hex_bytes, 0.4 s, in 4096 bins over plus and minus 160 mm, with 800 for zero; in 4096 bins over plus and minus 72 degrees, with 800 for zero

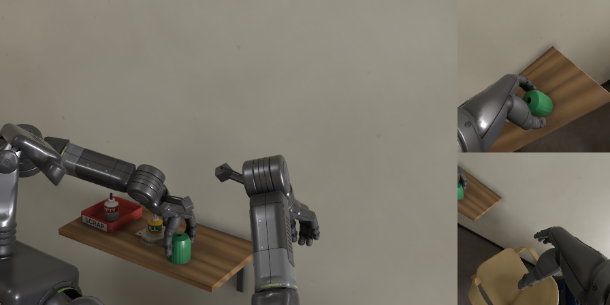R 130 734 1287, 0 100 0, 56 0 83, 96, tips 15 -12 123, 21 106 124, 4 106 125, -13 107 122, -28 104 102. L -88 922 1627, 0 100 0, -55 0 -84, 64, tips 15 -7 125, 23 -87 126, 7 -85 125, -10 -40 66, -21 -40 59. Base. Camera 962, 1 38 92, 100 -4 0

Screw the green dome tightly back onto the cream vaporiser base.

8008008008008008000008008008008008008008008008008008008008008008008008008008008008009838027F280180085180080081A7F2800800800800800800800800800
